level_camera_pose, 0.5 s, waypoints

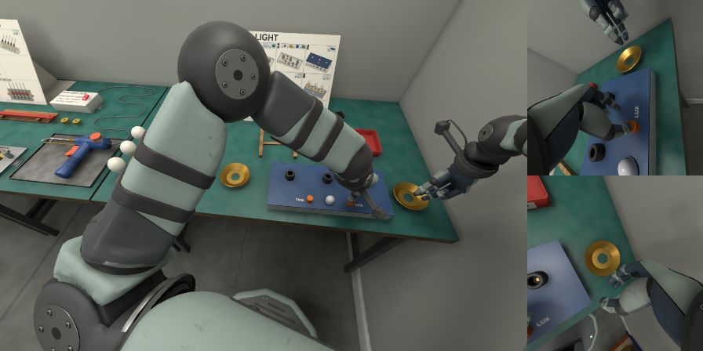R 396 445 267, -55 83 -10, 82 56 13, 26, tips 12 20 104, 20 59 105, 6 58 105, -8 34 55. L 255 486 287, 2 100 -1, -79 1 -61, 17, tips 12 -18 104, 13 -58 106, 6 -37 62, -9 -34 55. Base. Head 22 54. Camera 547, 0 81 59, 100 0 0
R599611317445583490582556513026t500500500i500500500m500500500r500500500 L564622322502600499421501439017t500500500i500500500m500500500r500500500 B500500500 E500500

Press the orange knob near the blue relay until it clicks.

R600612317445583489582556513026i500501500 L563622322500600500421500439011t502493501i501500500 B500501500
